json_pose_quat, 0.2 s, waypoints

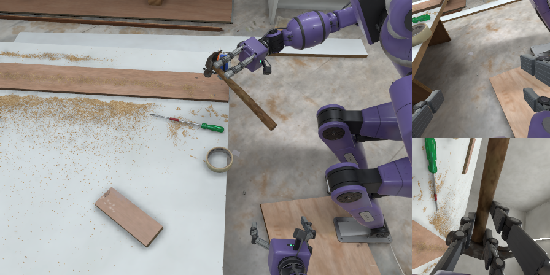R 577 -244 484, 72 70 -2, -9 12 99, 22. L 395 215 314, 4 -83 -56, -100 -3 -3, 128. Camera 586 551 1194, 4 -59 -81, -100 -7 1
{"right": {"position": [0.577, -0.244, 0.484], "rotation": [0.319, 0.228, 0.676, 0.624], "gripper": 0.022}, "left": {"position": [0.395, 0.215, 0.314], "rotation": [0.319, 0.628, -0.621, 0.343], "gripper": 0.128}}

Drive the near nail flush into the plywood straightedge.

{"right": {"position": [0.565, -0.249, 0.369], "rotation": [0.215, 0.332, 0.724, 0.566], "gripper": 0.000}, "left": {"position": [0.395, 0.216, 0.314]}}
